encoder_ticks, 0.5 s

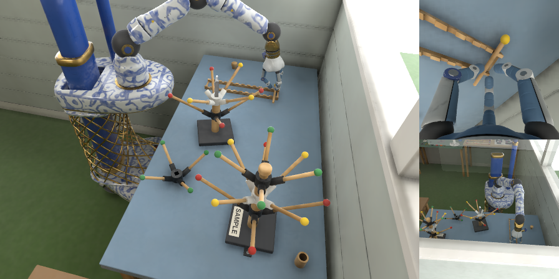R joints -23 56 -30 68 27 51 1, 696 57 55, 21 -5 -98, 96 -16 22, 21, tips 0 -19 147, 16 10 146, -16 9 147. Torso joints 457. Base. Camera 469 -1070 819, -4 70 -71, 100 7 1
1787,2687,1701,2820,2355,2624,2061,21,0,-19,147,16,10,146,-16,9,147,457,0,0,2048

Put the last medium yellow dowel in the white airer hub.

1806,2728,1714,2785,2365,2615,2064,21,0,-19,147,16,10,146,-16,9,146,457,0,0,2048
